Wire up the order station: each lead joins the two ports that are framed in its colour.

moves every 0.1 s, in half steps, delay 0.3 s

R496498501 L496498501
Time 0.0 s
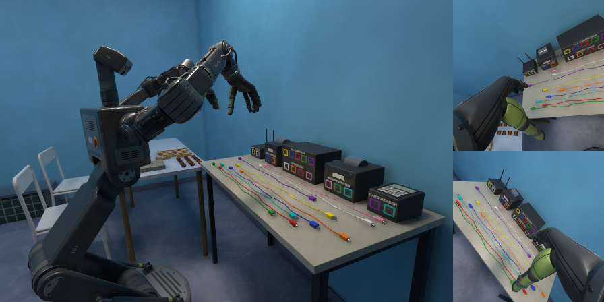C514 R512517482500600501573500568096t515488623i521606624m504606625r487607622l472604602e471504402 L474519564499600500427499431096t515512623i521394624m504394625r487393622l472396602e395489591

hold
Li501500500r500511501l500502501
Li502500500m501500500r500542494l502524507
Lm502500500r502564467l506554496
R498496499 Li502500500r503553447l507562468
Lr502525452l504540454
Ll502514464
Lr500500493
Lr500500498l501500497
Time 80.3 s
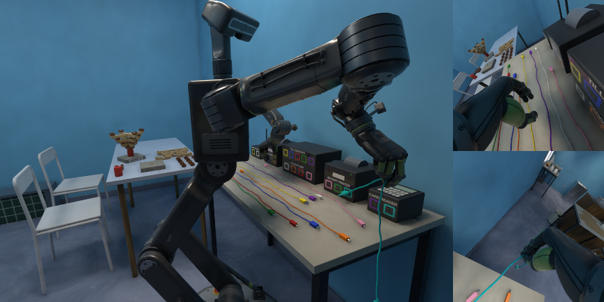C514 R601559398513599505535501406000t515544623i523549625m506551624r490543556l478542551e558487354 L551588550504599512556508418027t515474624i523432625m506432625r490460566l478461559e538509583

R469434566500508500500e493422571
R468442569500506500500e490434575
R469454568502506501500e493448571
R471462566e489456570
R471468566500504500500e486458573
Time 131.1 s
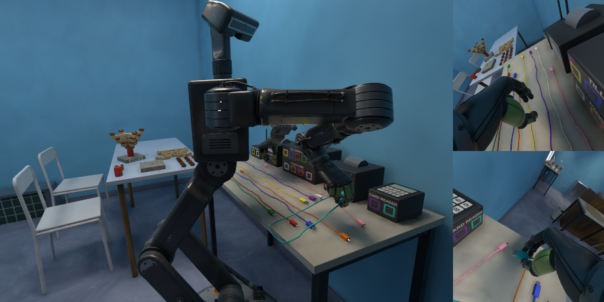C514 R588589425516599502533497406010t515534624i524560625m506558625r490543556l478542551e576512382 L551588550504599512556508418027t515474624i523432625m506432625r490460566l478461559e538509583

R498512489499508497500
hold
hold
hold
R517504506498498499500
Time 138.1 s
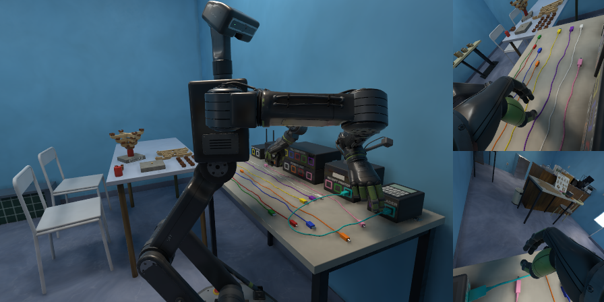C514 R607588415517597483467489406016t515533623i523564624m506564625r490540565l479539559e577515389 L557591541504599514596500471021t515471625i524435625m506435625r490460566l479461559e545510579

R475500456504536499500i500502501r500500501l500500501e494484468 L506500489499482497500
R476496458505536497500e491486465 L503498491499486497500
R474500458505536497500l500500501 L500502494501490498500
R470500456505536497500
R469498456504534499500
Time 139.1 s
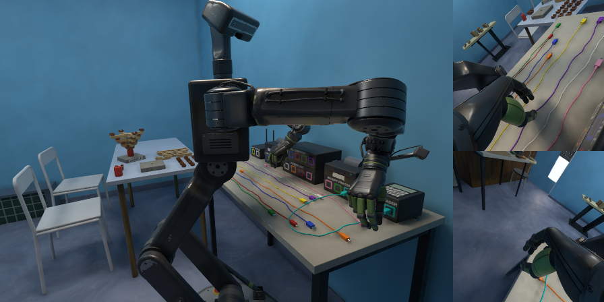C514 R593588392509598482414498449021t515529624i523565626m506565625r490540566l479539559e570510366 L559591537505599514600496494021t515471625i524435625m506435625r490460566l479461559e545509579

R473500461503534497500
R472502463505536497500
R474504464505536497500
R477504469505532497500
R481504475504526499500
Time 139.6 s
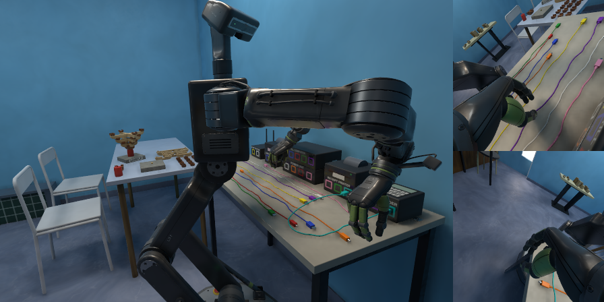C514 R585588381506598483402502480021t515529624i523565626m506565625r490540566l479539559e561511352 L559591537505599514600496494021t515471625i524435625m506435625r490460566l479461559e545509579

R486504485503520499500
R492502491501514498500
hold
R498498499500502500500
R498498499
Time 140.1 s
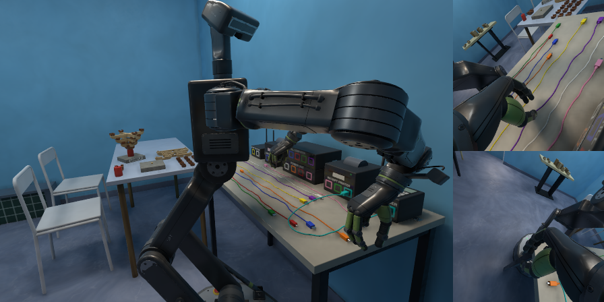C514 R580590375503599485400504506021t515529624i523565626m506565625r490540566l479539559e553512343 L559591537505599514600496494021t515471625i524435625m506435625r490460566l479461559e545509579

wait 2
B499506505
B496516515
B493527526
B490536535
B488545543
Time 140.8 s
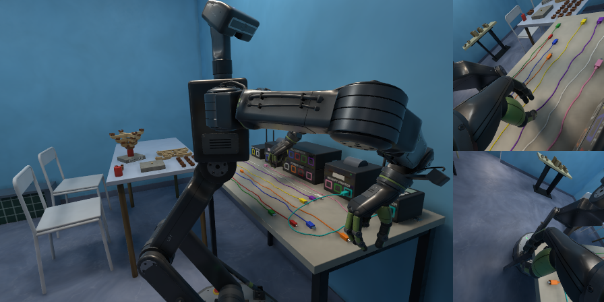C514 R580590375503599486400504507021t515529624i523565626m506565625r490540566l479539559e553512343 L559591538504599515600496494021t515471625i524435625m506435625r490460566l479461559e544509580

B486552550
B484556554
B483558556
B483558557
B484556555
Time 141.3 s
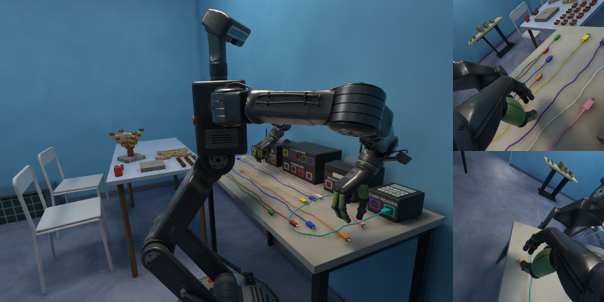C514 R586590411505599486400504493021t515529624i523565626m506565625r490540566l479539559e563512374 L541591568502599515600496508021t515471625i524435625m506435625r490460566l479461559e521509608

B485552551
B487546545
B490539538
B492530529
B495520519
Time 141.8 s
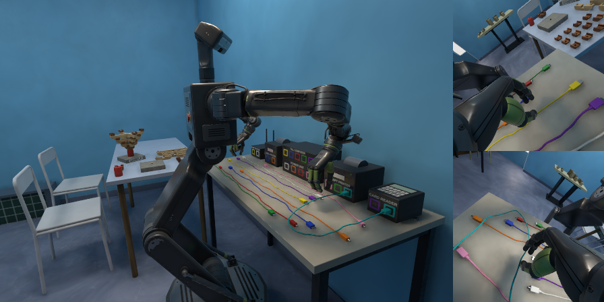C514 R584590463508599487404504472021t515529624i523565626m506565625r490540566l479539559e570512422 L508592608499599515596496529021t515471625i524435625m506435625r490460566l479461559e480509642

B498509509
hold
hold
hold
hold
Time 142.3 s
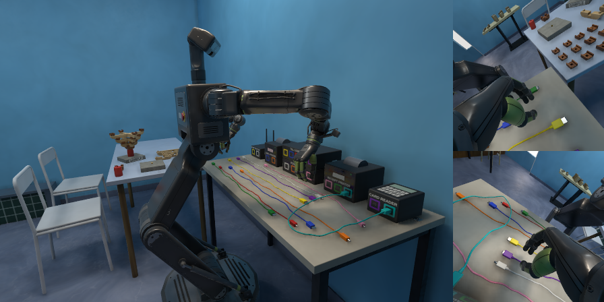C514 R580590487509599488407504463021t515529624i523565626m506565625r490540566l479539559e570512445 L489592623498599515592496538021t515471625i524435625m506435625r490460566l479461559e459509654

hold
hold
hold
hold
R513506506 L517498506
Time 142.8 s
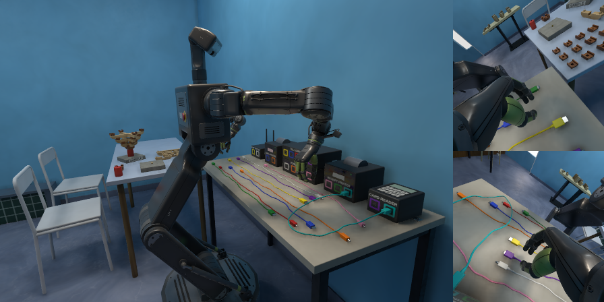C514 R580590486509599488407504463021t515529624i523565626m506565625r490540566l479539559e570512444 L490591623498599515592496538021t515471625i524435625m506435625r490460566l479461559e459509654

R525514515 L539500515
R532518519502498501500 L561502527
R530516518 L577502535500498500500
R516508510 L585500537
L583498535
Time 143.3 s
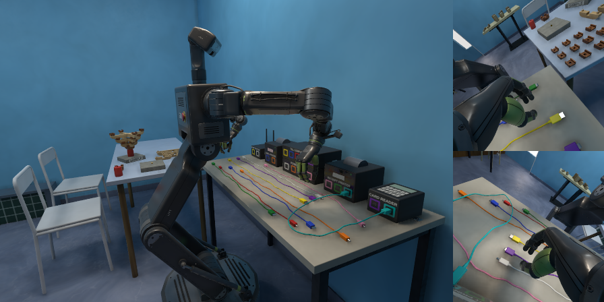C514 R583591488509599488407504463021t515529624i523565626m506565625r490540566l479539559e571513448 L494592624498599515592496538021t515471625i524435625m506435625r490460566l479461559e462509654

L574500531501500498500e561500483
L563504526e557500481
L546510520
L529512514
L513506506
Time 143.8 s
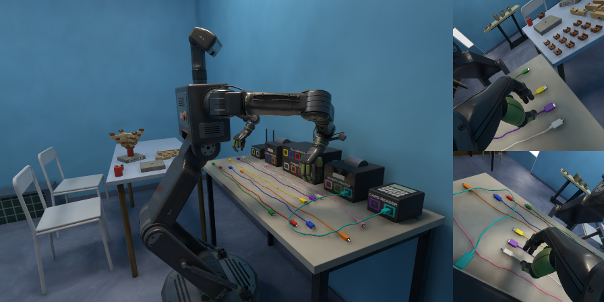C514 R587594490509599489407504462021t515529624i523565626m506565625r490540566l479539559e572515451 L517592634497599514592497539021t515471625i524435625m506435625r490460566l479461559e479510650

R498498499 L502500501
hold
hold
hold
hold
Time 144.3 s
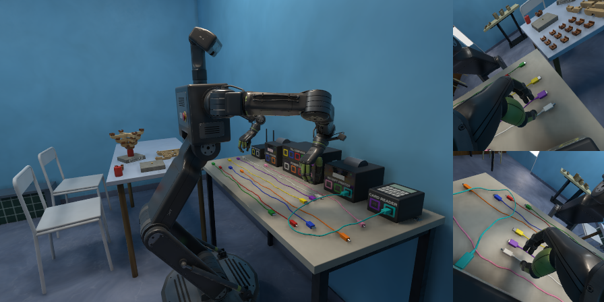C514 R587594490509599489407504462021t515529624i523565626m506565625r490540566l479539559e572515451 L524595638498599515592496539021t515471625i524435625m506435625r490460566l479461559e486511647

R497498501
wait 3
R499500497 L498500499
R500504494 L497504503501498498500
R501506490500502500500 L498506506
R501506490 L498506506
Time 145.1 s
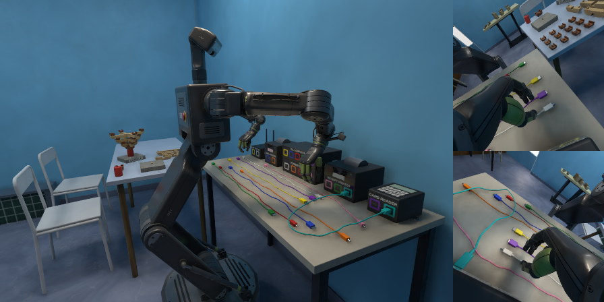C514 R587594490509599489407504462021t515529624i523565626m506565625r490540566l479539559e572515451 L524595638498599515592496539021t515471625i524435625m506435625r490460566l479461559e486511648

R501506492 L499508504501500498500
R501506492 L496508505
R499506489499502502500 L496506505501498498500
R499506489 L498506506
R501506492 L499506504
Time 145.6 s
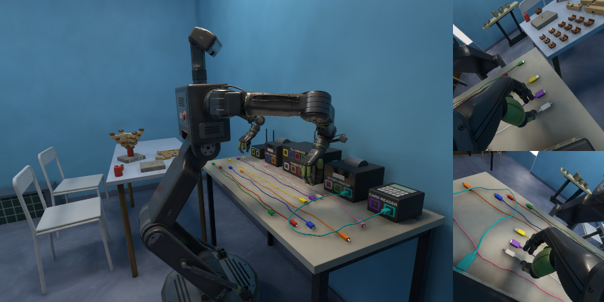C514 R588596489509599489407504463021t515529624i523565626m506565625r490540566l479539559e572515451 L524597639499599515592495540021t515471625i524435625m506435625r490460566l479461559e485512648

R501506492 L499506504
R501506492498502499500 L499506504501498498500
R501506492 L497506503
R500506494 L496506505
R499506491 L496508505501500498500
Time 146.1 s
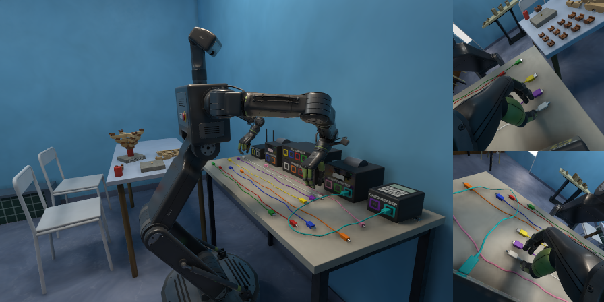C514 R588598486508599489407503464021t515529624i523565626m506565625r490540566l479539559e571517450 L524599641500599515591494541021t515471625i524435625m506435625r490460566l479461559e485513648

R499506491500502500500 L499508504
R501508492 L499506504501498498500
R501508492 L499506504
R500506494 L497506503
R499506496 L497506501
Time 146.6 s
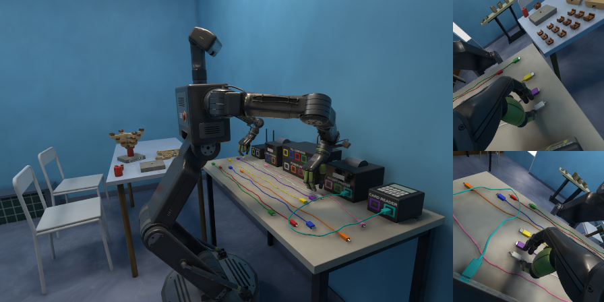C514 R589600484508599488406503465021t515529624i523565626m506565625r490540566l479539559e571518450 L524602642501599516591493542021t515471625i524435625m506435625r490460566l479461559e485514648

R499508497 L498508499
R499510497 L498510499
R499510497 L498510499
R499510497 L500508500
R499510497 L498508499
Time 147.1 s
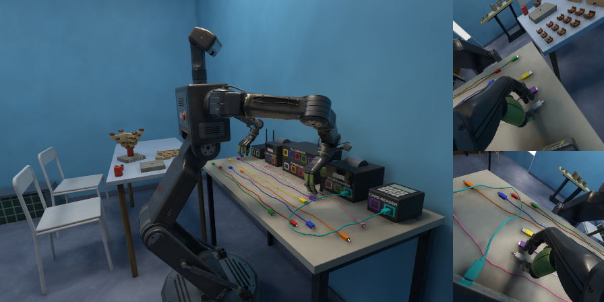C514 R589603483508599488406503466021t515529624i523565626m506565625r490540566l479539559e571519449 L524604643501599516590492542021t515471625i524435625m506435625r490460566l479461559e485516648

R496508499 L496508499
R496508499 L496506499
R496506499 L498504499
R499504497 L498502499
L498502499
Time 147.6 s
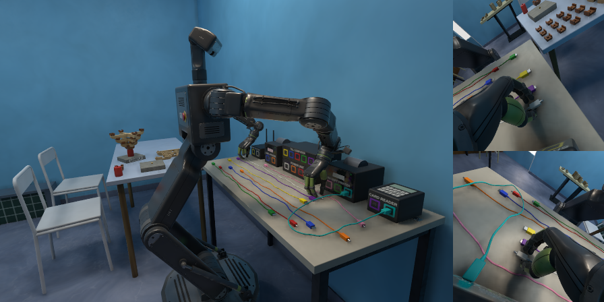C514 R589606482508599488406503466021t515529624i523565626m506564625r490540566l479539559e571521450 L523607643501599516590492542021t515471625i524435625m506435625r490460566l479461559e486517647

R498500499
hold
Rm500501500 Lm501499501
Rt500505500i500494500m500496500 Lt500494500i500505500m500504501
hold
Ri500494500 Li500505500m500504500
